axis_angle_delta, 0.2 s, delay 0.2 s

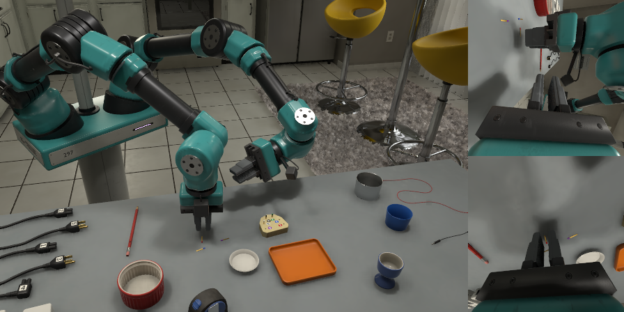R 762 -88 839, -1 3 -100, 66 75 1, 12. L 745 42 906, -22 -94 -26, -31 -19 93, 12. Camera 1306 -514 1451, -61 59 -53, 69 72 1

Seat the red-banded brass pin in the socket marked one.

right position: -0.2 -0.3 -0.8; rotation: -0.47 0.16 0.87 1.5
left position: 0.1 -0.2 0.0; rotation: 0.00 -0.72 -0.69 2.9
